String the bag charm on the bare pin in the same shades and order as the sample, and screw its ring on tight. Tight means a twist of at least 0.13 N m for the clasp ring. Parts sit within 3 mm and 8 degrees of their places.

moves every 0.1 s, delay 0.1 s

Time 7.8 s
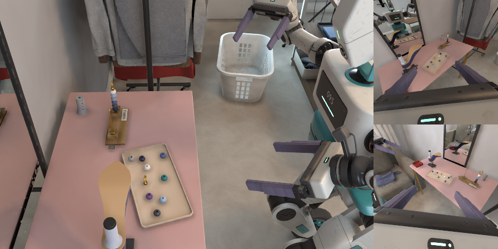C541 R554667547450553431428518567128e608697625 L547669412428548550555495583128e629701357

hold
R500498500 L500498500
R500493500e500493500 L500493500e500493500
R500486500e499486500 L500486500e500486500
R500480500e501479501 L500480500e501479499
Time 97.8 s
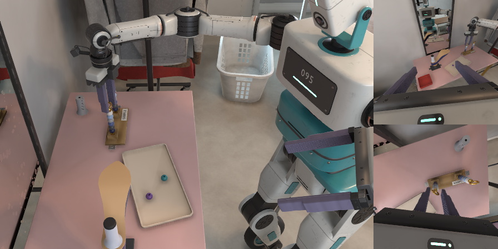C541 R436712513500600500525500597037e501651551 L548636375416548524524495597128e644668350

R500500500500447500500
R500500500500457500500
R500500500500469500500
R500500500500484500500
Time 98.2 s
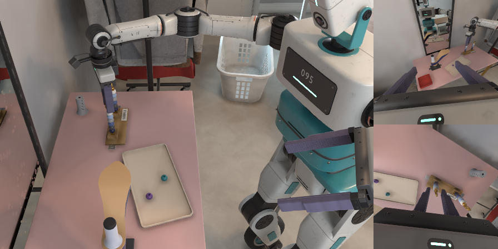C541 R436712513500600500457500590037e501651551 L548636375416548524524495597128e644668350

R500500500500495500500
hold
R500500500500500500464
hold
hold
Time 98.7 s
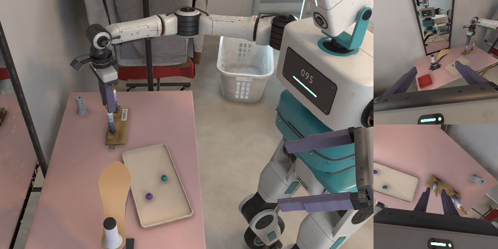C541 R436712513500600500448500585037e501651551 L548636375416548524524495597128e644668350

hold
hold
hold
R500500500500502500500
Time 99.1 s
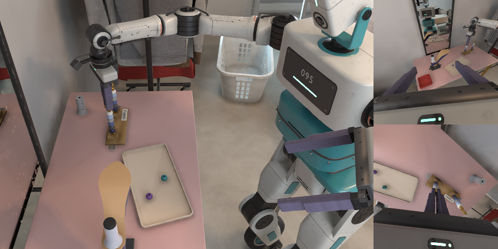C541 R436712513500600500448500586005e501651551 L548636375416548524524495597128e644668350

R500500500500511500500
R500500500500521500500
R500500500500533500500
R500500500500544500500
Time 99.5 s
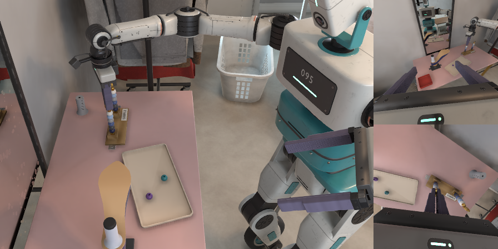C541 R436712513500600500463500593005e501651551 L548636375416548524524495597128e644668350

R500500500500548500500
R500500500500549500500
R500500500500549500500
R500500500500547500500
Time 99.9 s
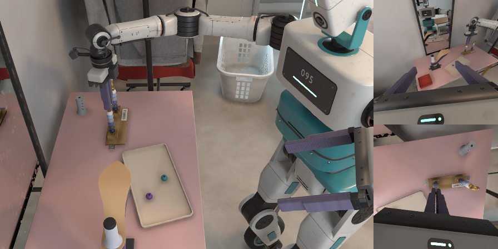C541 R436712513500600500530500595005e501651551 L548636375416548524524495597128e644668350

R500500500500539500500
R500500500500529500500
R500500500500516500500
R500500500500506500500
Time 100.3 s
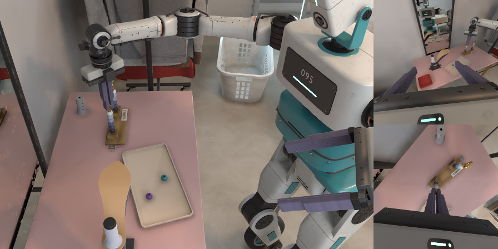C541 R436712513500600500577500564005e501652551 L548636375416548524524495597128e644668350

hold
hold
R500500500500501500540
hold
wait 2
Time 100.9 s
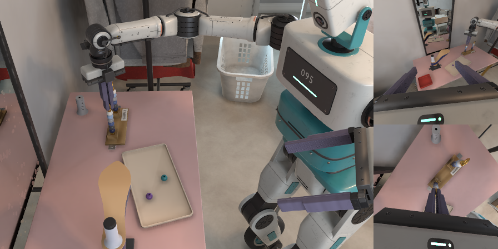C541 R436712513500600500580500560005e501652551 L548636375416548524524495597128e644668350

hold
hold
hold
hold
R500496500
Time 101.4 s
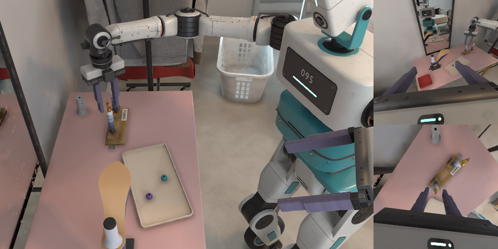C541 R436712513500600500580500559045e501652551 L548636375416548524524495597128e644668350

R500489500
R501478500
R502467500500498500500
R505467501501494501500
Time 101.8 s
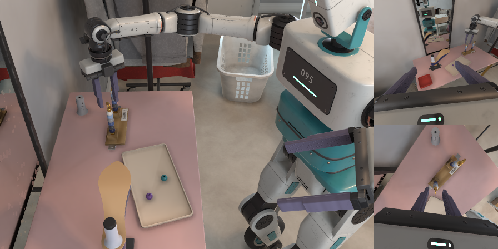C541 R436705513500600500580500560045e501650551 L548636375416548524524495597128e644668350

R510476502502489503500
R513486504503486504500
R515492503503484504500
R515496502502484504500e507497521
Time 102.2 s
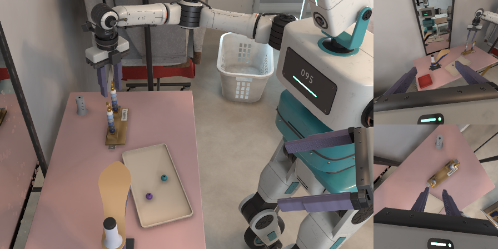C541 R441695514495600503568502573045e502646556 L548636375416548524524495597128e644668350

R514497502501484504500
R514495503501484504500
R514495502501484504500
R515495502501484504500
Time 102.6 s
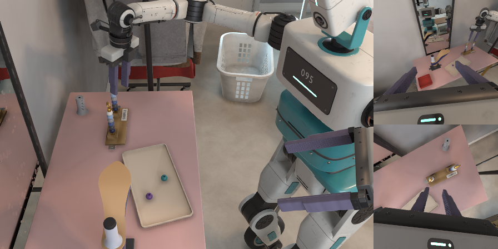C541 R447693515487599503548504588045e506645565 L548636375416548524524495597128e644668350

R515496502501484505500
R514496501500484505500
R513495501500485504500
R511496501500488503500
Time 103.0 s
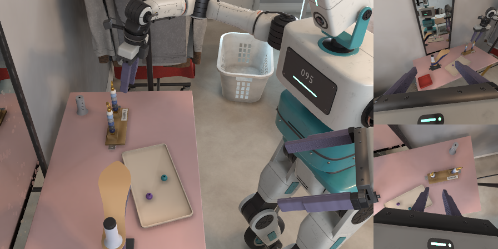C541 R453691516478598499525506597045e510646574 L548636375416548524524495597128e644668350

R507498500499492502500
R504500500499496500500
hold
R500500500500500500500
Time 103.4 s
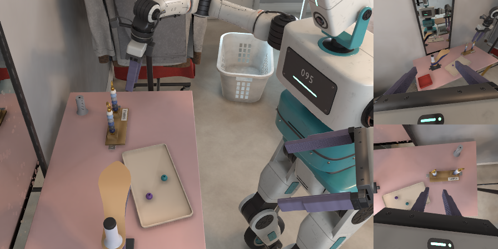C541 R456691516476597496514507599045e513646578 L548636375416548524524495597128e644668350

hold
hold
hold
hold
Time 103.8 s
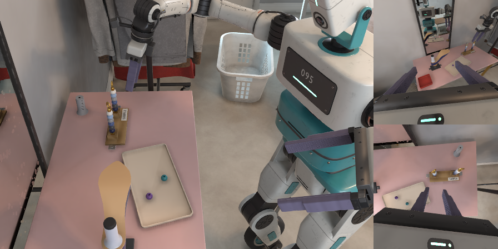C541 R456691516476597496514507599045e513646578 L548636375416548524524495597128e644668350

hold
hold
hold
hold
